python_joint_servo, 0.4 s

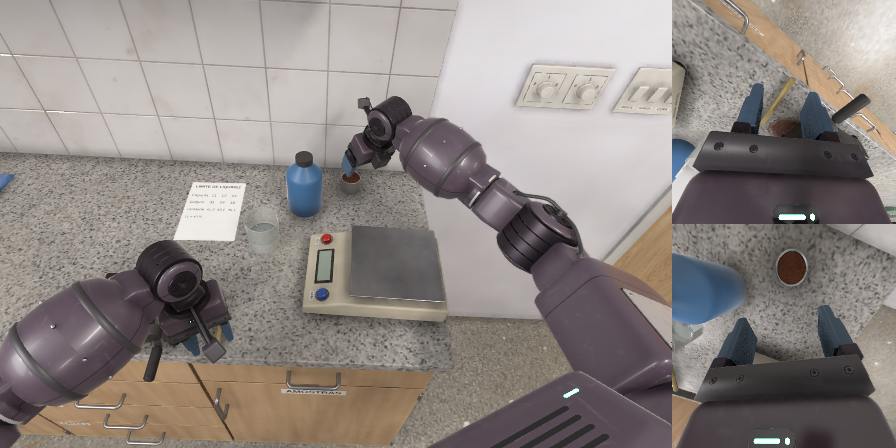R joints 95 31 -47 49 60 -78 17, 903 -105 144, 37 12 -92, 27 -96 -2, 76. L joints 59 72 -35 120 90 -95 69, 552 261 100, -11 -13 -98, -21 97 -11, 47. Torso joints 162. Camera 214 148 733, 64 -18 -74, -22 -97 5
right.servo_j([1.654, 0.536, -0.813, 0.847, 1.049, -1.353, 0.295])
right.gripper.move(0.076)
left.servo_j([1.025, 1.253, -0.616, 2.092, 1.567, -1.653, 1.205])
left.gripper.move(0.047)
torso.move(0.162)

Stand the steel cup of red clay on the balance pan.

right.servo_j([1.661, 0.528, -0.812, 0.813, 1.048, -1.349, 0.286])
left.servo_j([1.076, 1.213, -0.702, 2.102, 1.383, -1.679, 0.927])
